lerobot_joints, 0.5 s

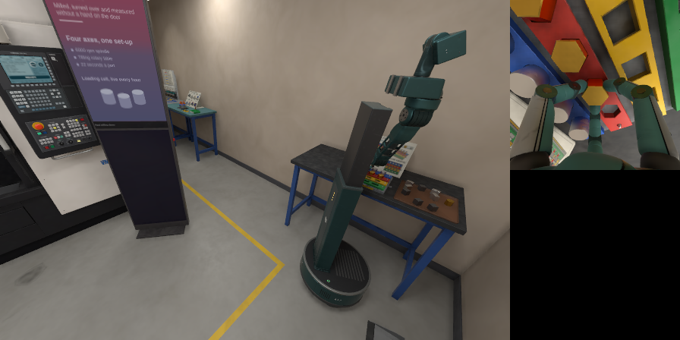R joints -96 19 82 -41 -102 -92, 110 402 49, 1 -1 -100, -100 1 -1, 30, tips 0 -23 152, 20 12 151, -20 12 151. Torso joints 824. Base. Camera -509 -1096 775, -17 85 -50, 97 22 4
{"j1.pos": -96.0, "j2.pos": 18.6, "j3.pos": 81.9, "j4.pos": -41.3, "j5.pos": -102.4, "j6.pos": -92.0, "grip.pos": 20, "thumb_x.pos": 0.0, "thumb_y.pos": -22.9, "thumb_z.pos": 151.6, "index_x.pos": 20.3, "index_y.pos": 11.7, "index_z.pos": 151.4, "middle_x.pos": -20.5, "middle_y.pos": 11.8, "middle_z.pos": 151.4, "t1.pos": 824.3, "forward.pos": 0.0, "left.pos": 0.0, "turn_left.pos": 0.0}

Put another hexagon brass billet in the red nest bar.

{"j1.pos": -96.0, "j2.pos": 18.7, "j3.pos": 81.9, "j4.pos": -41.3, "j5.pos": -102.5, "j6.pos": -92.2, "grip.pos": 32, "thumb_x.pos": 0.0, "thumb_y.pos": -31.3, "thumb_z.pos": 152.1, "index_x.pos": 27.4, "index_y.pos": 15.9, "index_z.pos": 152.0, "middle_x.pos": -27.6, "middle_y.pos": 16.0, "middle_z.pos": 151.9, "t1.pos": 824.3, "forward.pos": 0.2, "left.pos": 0.0, "turn_left.pos": 0.0}
